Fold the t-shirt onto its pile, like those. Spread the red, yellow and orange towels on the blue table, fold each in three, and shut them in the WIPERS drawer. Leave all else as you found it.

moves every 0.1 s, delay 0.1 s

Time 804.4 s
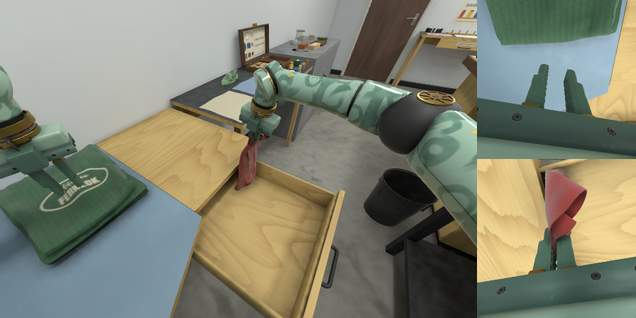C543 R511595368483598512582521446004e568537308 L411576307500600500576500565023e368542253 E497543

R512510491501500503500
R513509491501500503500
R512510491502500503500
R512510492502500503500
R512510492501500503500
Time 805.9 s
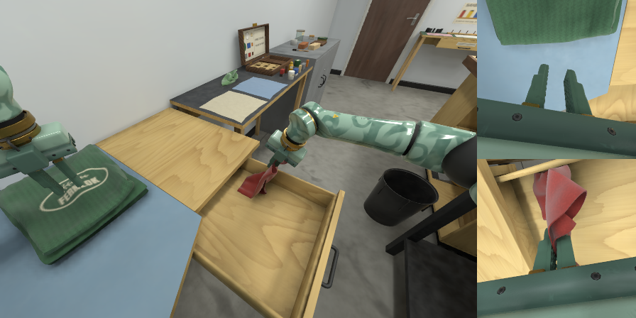C543 R528610357471594519578535448004e597549299 L411576307500600500576500565023e368542253 E497543

hold
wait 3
R502500498
R505500496501499501500
R508500494501499502500
R511500492501500503500
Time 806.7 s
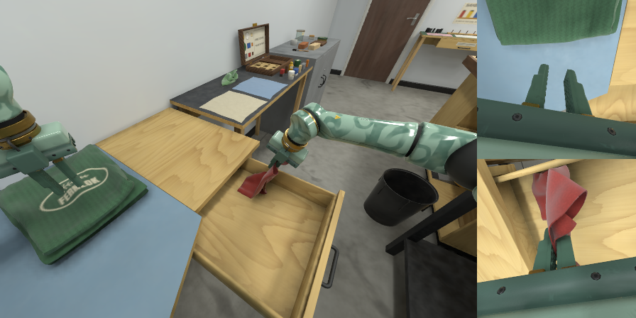C543 R529610357471594520579535449004e599549298 L411576307500600500576500565023e368542253 E497543

R512501491502500503500
R513502491502500503500
R513503491501500503500
R512503491
R512505491500500501500
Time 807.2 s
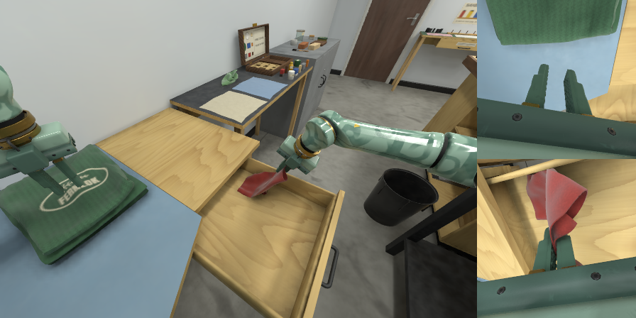C543 R536611353466591522577540450004e608551293 L411576307500600500576500565023e368542253 E497543

R512506492501500501500
R512507492
R511508492500500501500
R511510492500500501500
R511510492
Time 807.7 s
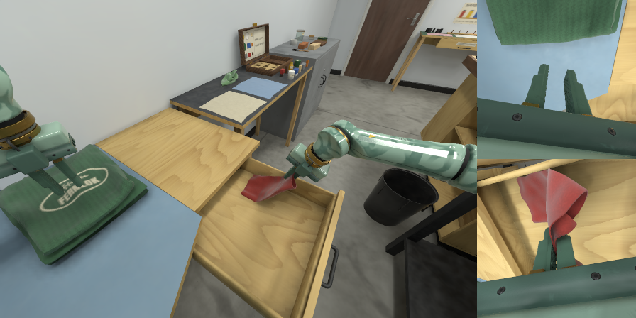C543 R542615348465591523576542451004e614553287 L411576307500600500576500565023e368542253 E497543

R510510493501500501500
R508510494
R506508496
R505506496500500501500
hold
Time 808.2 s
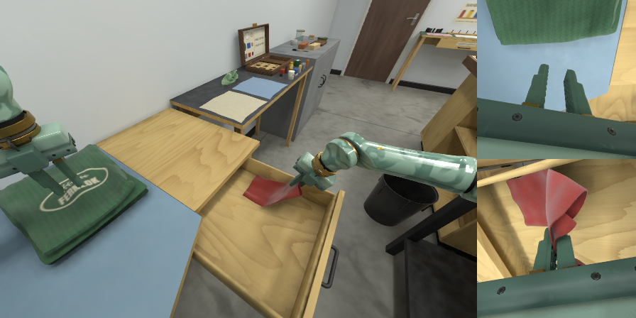C543 R547620345464590524576543451004e618555283 L411576307500600500576500565023e368542253 E497543

hold
hold
hold
hold
R501502499500500499500
R502504498
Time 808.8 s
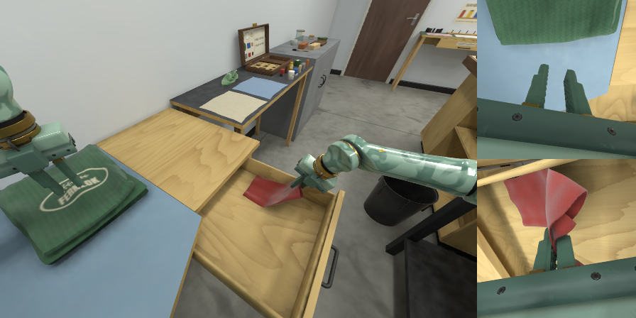C543 R548621345463590524575544451004e618556282 L411576307500600500576500565023e368542253 E497543

R503507497499500499500
R504509496499500498500
R505511495499500497500
R506512495498500497500
R506512495498500497500
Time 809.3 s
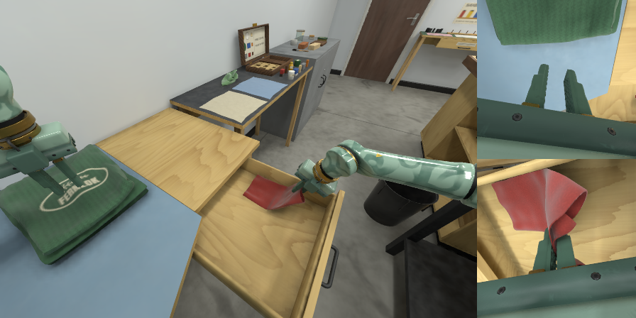C543 R550626343467592522577540450004e618557282 L411576307500600500576500565023e368542253 E497543

R506512495498500497500
R506512495498500496500
R506511495497500495500
R506511494496500494500
R507511494496500493500
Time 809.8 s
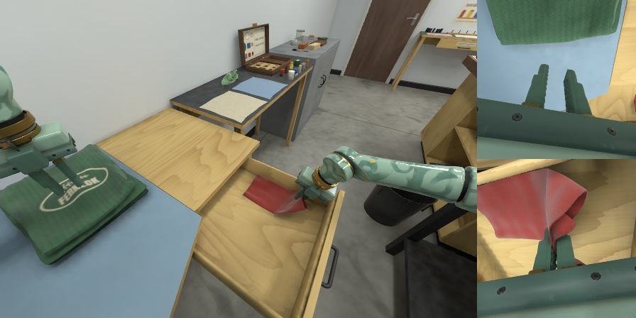C543 R553633341474595517580531449004e617558283 L411576307500600500576500565023e368542253 E497543

R508512495495500492500
R507511495495500492500
R506511495495500492500
R506512495495500491500
R506512495494500490500
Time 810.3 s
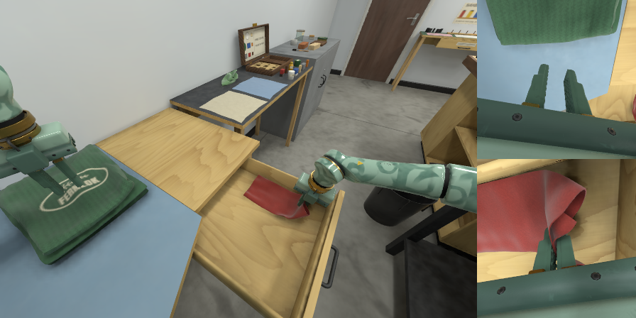C543 R556640338488599508583515447004e613559287 L411576307500600500576500565023e368542253 E497543

R506512496494500489500
R505511497494500490500
R504510497494501491500
R502508498495501492500
R502506498497500494500
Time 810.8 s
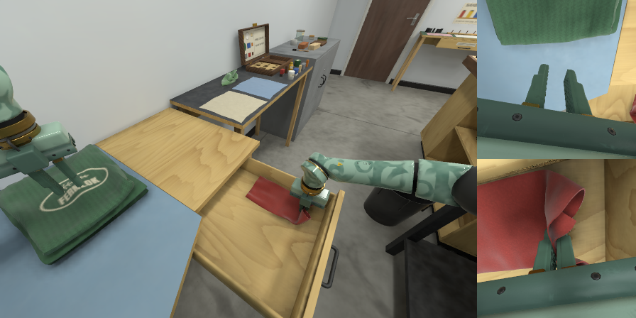C543 R559646336505600497584494446004e605560293 L411576307500600500576500565023e368542253 E497543

hold
hold
hold
hold
R501499498500500501518
R503496496500500502500
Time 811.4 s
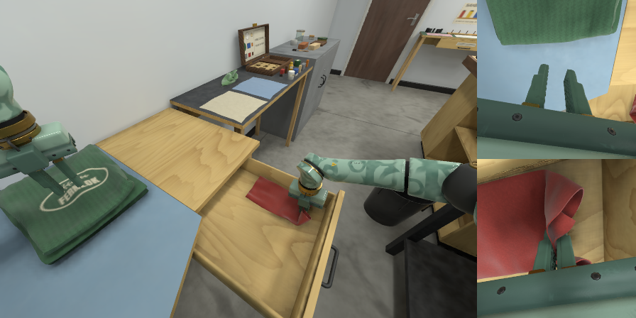C543 R559647336509599495583490446004e602560295 L411576307500600500576500565023e368542253 E497543

R507493494501500503500
R510490493502500504500
R509485493503500504500
R507482495503500504500
R504480497502500503500
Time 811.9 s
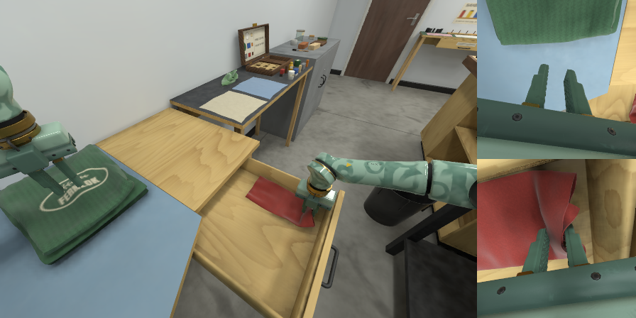C543 R563643333503600498584496446022e610557290 L411576307500600500576500565023e368542253 E497543

R501479498500500502500
R498479499
R497479498
R496479497
R495480497
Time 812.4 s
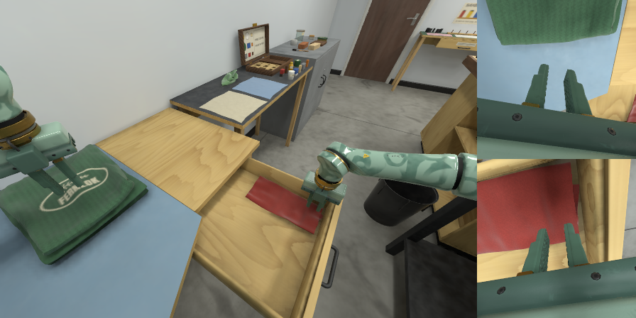C543 R563632332500600500584500446022e614552287 L411576307500600500576500565023e368542253 E497543

R495481497
R494482497
R493482496
R492483495
R491483496
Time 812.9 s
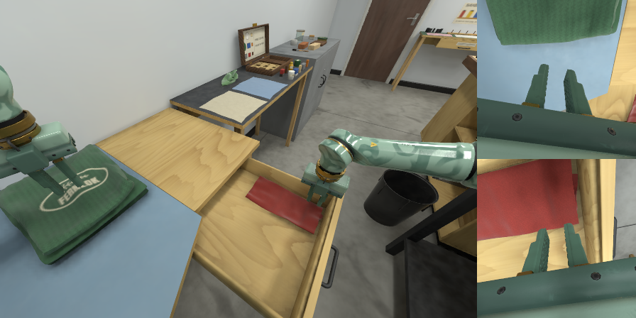C543 R560621330500600499584499446022e615547287 L411576307500600500576500565023e368542253 E497543

R489484495
R488484495
R487484494
R485485494
R484486493
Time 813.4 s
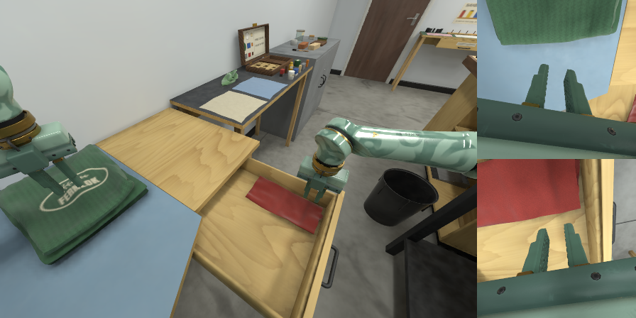C543 R554613328500600499584499446022e613544289 L411576307500600500576500565023e368542253 E497543

R484487493
R483487493
R483488493
R484490493e491492507
R487492494
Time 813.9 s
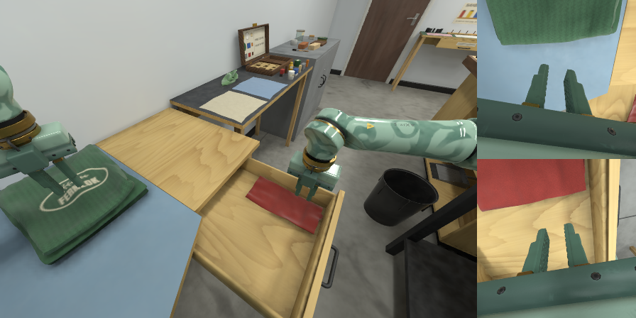C543 R545606324500600499584499446022e609541292 L411576307500600500576500565023e368542253 E497543

R491494497
R496497498
R499499499
hold
hold
B497501501
